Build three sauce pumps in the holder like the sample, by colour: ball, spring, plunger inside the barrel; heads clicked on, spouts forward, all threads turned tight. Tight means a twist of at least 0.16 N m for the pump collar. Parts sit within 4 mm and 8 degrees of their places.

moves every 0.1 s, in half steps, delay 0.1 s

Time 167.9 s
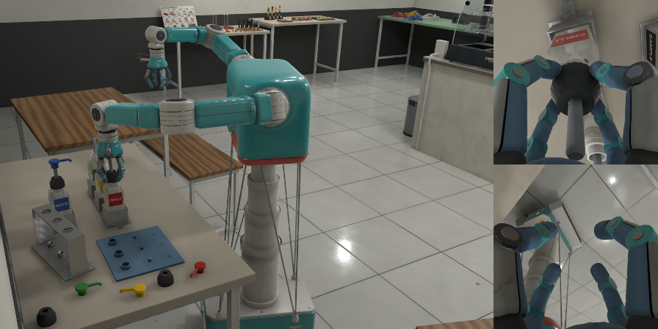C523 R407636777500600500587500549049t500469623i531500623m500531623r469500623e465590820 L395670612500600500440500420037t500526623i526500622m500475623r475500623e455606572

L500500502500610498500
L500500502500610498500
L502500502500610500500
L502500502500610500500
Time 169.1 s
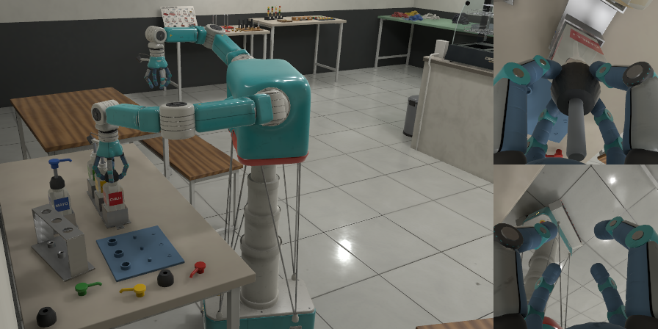C523 R407636777500600500587500549049t500469623i531500623m500531623r469500623e465590820 L395670612499600500491500600037t500526623i526500622m500475623r475500623e455609571

L502500500500610498500m501525488
L502500500500610498500m501525488
L502500502500610500500m501525488
L502500502500610500500m501525488
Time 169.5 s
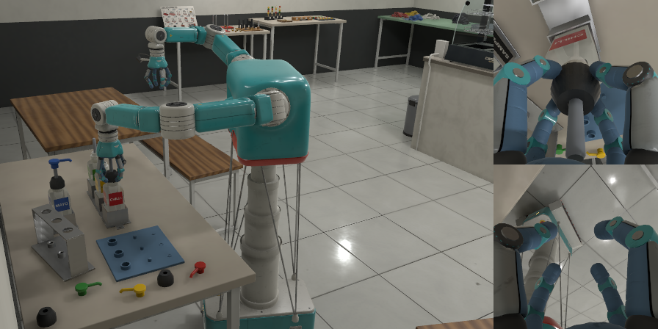C523 R407636777500600500587500549049t500469623i531500623m500531623r469500623e465590820 L395670612500600500566500575037t500526623i526500622m500475623r475500623e455609572

L502500500500610498500m501525488
L502500500500606498500m501525488
L502500500500594500500t500483492m501525487
L502500500500576500500t500487495i484500494m501519492r516500494
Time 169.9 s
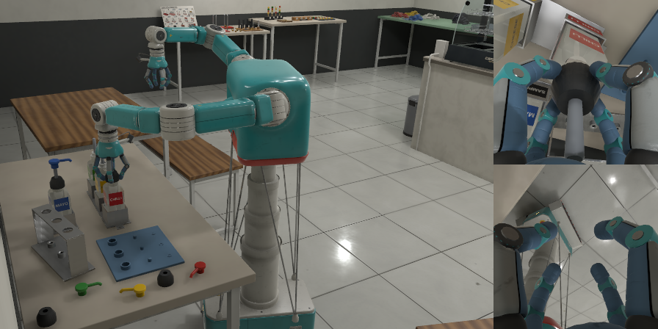C523 R407636777500600500587500549049t500469623i531500623m500531623r469500623e465590820 L395670612500600500600500506037t500526623i526500622m500475623r475500623e455610571

L502500500500544500500t500496499i494500499m500507498r506500499
L502500502500510500500t500501500i501500500m500499500r499500500
L502500502500472500500t500502500i502500500m500498500r498500500
L502500502500442500500t500503500i503500500m500497500r497500500
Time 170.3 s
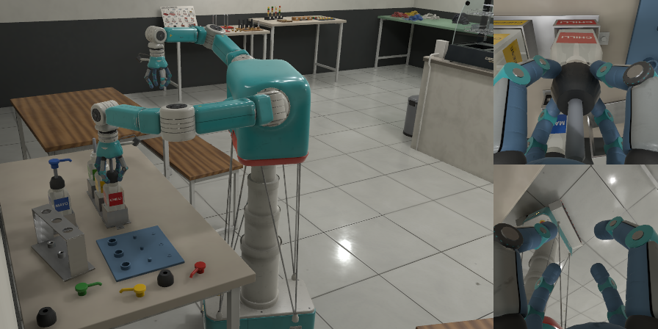C523 R407636777500600500587500549049t500469623i531500623m500531623r469500623e465590820 L395670612500600500596500472039t500527623i527500623m500474623r474500623e455610571

L502500500500416502500t500504500i504500500m500496500r496500500
L502498500500398502500t500505500i505500500m500494500r495500500e500494500
L502496500500392502500t500503500i503500500
L502494500500390502500m500497500
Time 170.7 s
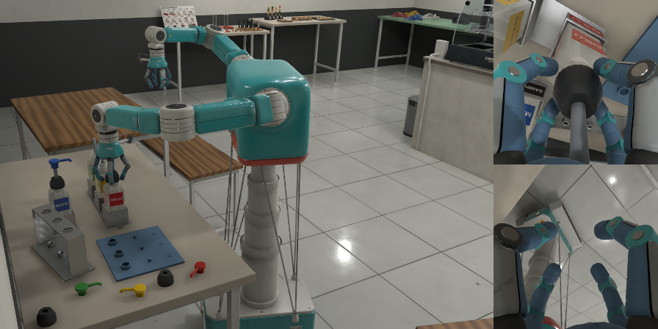C523 R407636777500600500587500549049t500469623i531500623m500531623r469500623e465590820 L395671612500600500596500529048t500531623i531500623m500470623r470500623e455610571

L502496500500388502500
L502496500502388502500
L502496500502390502500
L502498500500390502500
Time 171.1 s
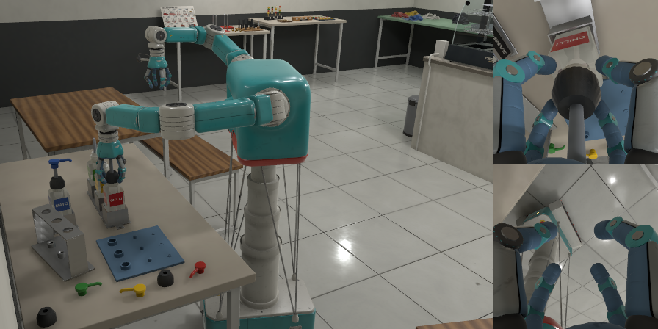C523 R407636777500600500587500549049t500469623i531500623m500531623r469500623e465590820 L395670612500600500543501590052t500533623i532500623m500467623r467500623e455609571

L500498500500388500500
L500496500500388502500
L502496500500390502500e502490498
L502498500500388502500
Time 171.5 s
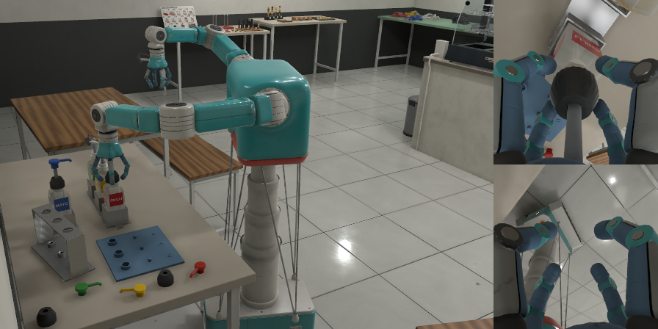C523 R407636777500600500587500549049t500469623i531500623m500531623r469500623e465590820 L395670612500600499463500593052t500533623i532500623m500467623r467500623e455609572

L502498500500390502500
L502496500500390502500
L502496498502388502500
L502498500502388502500
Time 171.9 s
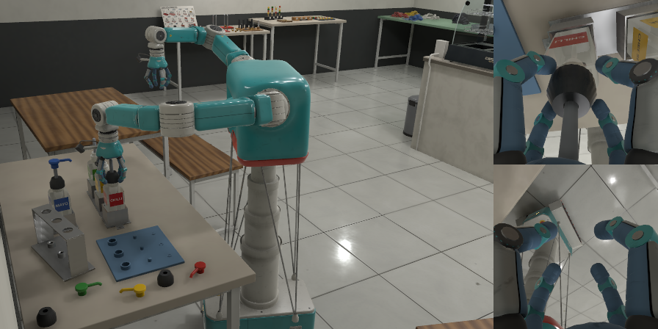C523 R407636777500600500587500549049t500469623i531500623m500531623r469500623e465591820 L395670612500600499407500536052t500533623i532500623m500467623r467500623e455608572

L502498500500388500500
L502496500500388500500
L500496500500390502500
L502498500500390502500
